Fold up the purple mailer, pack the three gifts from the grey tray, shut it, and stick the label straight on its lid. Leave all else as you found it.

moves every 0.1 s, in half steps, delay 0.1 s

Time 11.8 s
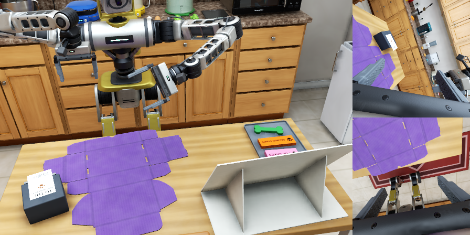C535 R405641507500600500401500486110e338598530 L457643486409523465459433562110e547618563

L493540570435564444500
L510550563439562446500e500500500
L525556554443560445500e500500500
L540560543448558444500
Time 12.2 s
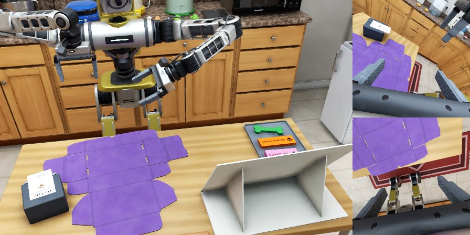C535 R405641507500600500401500486110e338598530 L458654499414551490480486597110e547618563

L551556531453556445500e499498498
L558552521460552447500e500506497
L566548511466546448500e499500498
L571540504470544450500e499498498
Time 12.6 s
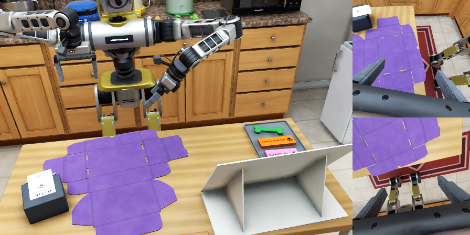C535 R405642507500600500401500486110e338597530 L471665504439579498521518596110e547618563

L572530499474540452500e499498498
L571522494478536454500e499498498
L570516493482532456500e499498498
L566510491485526461500e500498500
